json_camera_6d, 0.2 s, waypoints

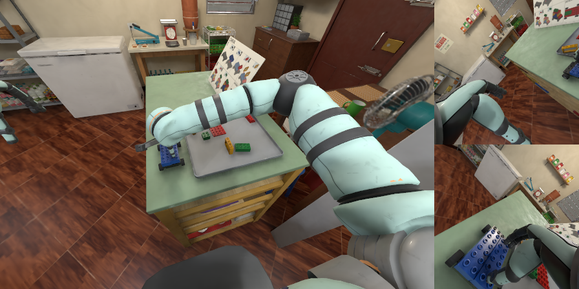R -165 9 529, -4 67 74, -31 -71 63, 57, tips 13 3 105, 17 71 105, 3 73 105. L -392 -47 297, -4 67 74, 28 72 -63, 81, tips 13 10 103, 18 -89 104, 3 -89 105. Base. Head -17 41. Camera 481, 4 -67 -74
{"right": {"position": [-0.165, 0.009, 0.529], "rotation": [-0.951, 0.204, -0.233, -0.307, -0.715, 0.628], "gripper": 0.057, "thumb": [0.013, 0.003, 0.105], "index": [0.017, 0.071, 0.105], "middle": [0.003, 0.073, 0.105]}, "left": {"position": [-0.392, -0.047, 0.297], "rotation": [0.958, -0.188, 0.216, 0.284, 0.719, -0.634], "gripper": 0.081, "thumb": [0.013, 0.010, 0.103], "index": [0.018, -0.089, 0.104], "middle": [0.003, -0.089, 0.105]}, "base": [0.000, 0.000, 0.000], "head": [-0.289, 0.711]}

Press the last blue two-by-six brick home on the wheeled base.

{"right": {"position": [-0.165, 0.009, 0.529], "rotation": [-0.951, 0.204, -0.233, -0.307, -0.715, 0.628], "gripper": 0.055, "thumb": [0.013, 0.003, 0.104], "index": [0.017, 0.072, 0.105], "middle": [0.003, 0.072, 0.105]}, "left": {"position": [-0.392, -0.047, 0.296], "rotation": [0.958, -0.188, 0.215, 0.284, 0.720, -0.634], "gripper": 0.081, "thumb": [0.013, 0.010, 0.103], "index": [0.018, -0.089, 0.104], "middle": [0.003, -0.089, 0.105]}, "base": [0.000, 0.000, 0.000], "head": [-0.288, 0.711]}
